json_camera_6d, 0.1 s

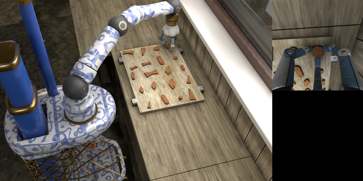R 185 -254 1709, 0 66 75, 94 25 -22, 33, tips 0 -24 145, 22 12 146, -21 12 146. Base. Camera 1943, 0 -66 -75
{"arm": {"position": [0.185, -0.254, 1.709], "rotation": [0.331, -0.708, 0.624, 0.944, 0.252, -0.215], "gripper": 0.033, "thumb": [0.000, -0.024, 0.145], "index": [0.022, 0.012, 0.146], "middle": [-0.021, 0.012, 0.146]}, "base": [0.000, 0.000, 0.000]}

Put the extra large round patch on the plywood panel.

{"arm": {"position": [0.184, -0.255, 1.710], "rotation": [0.331, -0.708, 0.624, 0.944, 0.253, -0.213], "gripper": 0.034, "thumb": [0.000, -0.025, 0.145], "index": [0.023, 0.013, 0.146], "middle": [-0.022, 0.013, 0.146]}, "base": [0.000, 0.000, 0.000]}
